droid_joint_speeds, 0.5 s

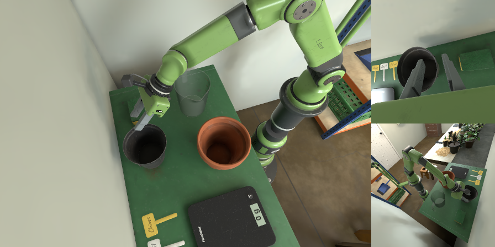R joints -38 34 87 27 27 138, 441 410 144, 35 55 -75, 75 -65 -13, 40. Camera 161 586 715, 23 -38 -90, -88 -47 -3

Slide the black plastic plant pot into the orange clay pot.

[-0.01, 0.03, 0.00, 0.04, -0.03, -0.03, 0.67]
